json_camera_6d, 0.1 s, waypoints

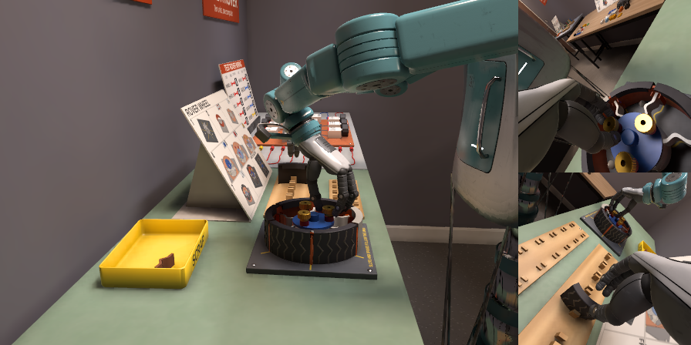R 99 -62 1277, 2 96 27, -14 27 -95, 24, tips 15 27 125, 24 66 125, 7 66 125. L 135 66 881, 2 96 28, -84 -14 53, 23, tips 16 -28 124, 24 -66 126, 6 -66 125. Base. Camera 387, -2 -96 -27
{"right": {"position": [0.099, -0.062, 1.277], "rotation": [0.990, 0.017, -0.141, -0.140, 0.271, -0.952], "gripper": 0.024, "thumb": [0.015, 0.027, 0.125], "index": [0.024, 0.066, 0.125], "middle": [0.007, 0.066, 0.125]}, "left": {"position": [0.135, 0.066, 0.881], "rotation": [-0.548, 0.243, -0.800, -0.836, -0.137, 0.531], "gripper": 0.023, "thumb": [0.016, -0.028, 0.124], "index": [0.024, -0.066, 0.126], "middle": [0.006, -0.066, 0.125]}, "base": [0.000, 0.000, 0.000]}

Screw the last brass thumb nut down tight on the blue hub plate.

{"right": {"position": [0.098, -0.062, 1.276], "rotation": [0.990, 0.016, -0.141, -0.140, 0.271, -0.952], "gripper": 0.024, "thumb": [0.015, 0.028, 0.125], "index": [0.023, 0.067, 0.125], "middle": [0.007, 0.066, 0.125]}, "left": {"position": [0.135, 0.067, 0.880], "rotation": [-0.298, 0.274, -0.914, -0.954, -0.065, 0.292], "gripper": 0.026, "thumb": [0.016, -0.028, 0.124], "index": [0.024, -0.068, 0.126], "middle": [0.006, -0.068, 0.125]}, "base": [0.000, 0.000, 0.000]}
